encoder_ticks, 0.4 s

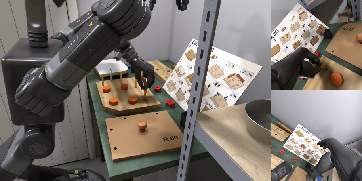R joints 140 18 -78 68 -90 105 -129, 492 -78 433, 0 0 -100, 100 0 0, 96, tips 15 -12 123, 21 106 124, 4 106 125, -13 107 122, -28 104 102. L joints 128 20 -108 118 73 -58 77, 434 -39 101, 5 0 -100, -86 50 -4, 0, tips 16 -39 124, 24 -50 125, 6 -54 125, -10 -43 56, -22 -41 51. Torso joints 210. Base. Camera 159 -761 492, 27 84 -47, 95 -30 1
3644,2253,1166,2824,1026,3248,579,96,15,-12,123,21,106,124,4,106,125,-13,107,122,-28,104,102,3501,2272,822,3387,2873,1387,2926,0,16,-39,124,24,-50,125,6,-54,125,-10,-43,56,-22,-41,51,210,0,0,2048

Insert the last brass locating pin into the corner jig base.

3647,2252,1167,2821,1026,3250,577,96,15,-12,123,21,106,124,4,106,125,-13,107,122,-28,104,102,3502,2268,805,3392,2857,1399,2943,0,15,-48,121,23,-48,124,6,-48,122,-10,-43,55,-21,-41,52,209,0,0,2048
